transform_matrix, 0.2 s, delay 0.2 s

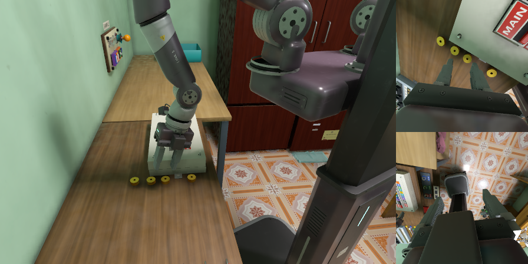R 387 -144 371, 0 0 -100, 0 -100 0, 94. L 136 464 72, 3 31 -95, -9 -95 -31, 42. Base. Camera -372 630 502, 75 -40 -52, -46 -89 2
right matrix: 1.000 0.000 -0.001 0.387 0.000 -1.000 -0.001 -0.144 -0.001 0.001 -1.000 0.371; gripper: 0.094
left matrix: 0.996 -0.090 0.027 0.136 -0.094 -0.947 0.306 0.464 -0.002 -0.307 -0.952 0.072; gripper: 0.042
base: 0.000 0.000 0.000

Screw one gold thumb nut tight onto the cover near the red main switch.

right matrix: 1.000 0.000 -0.001 0.387 0.000 -1.000 0.000 -0.143 -0.001 0.000 -1.000 0.371
left matrix: 0.996 -0.088 0.035 0.136 -0.094 -0.945 0.313 0.465 0.005 -0.315 -0.949 0.040
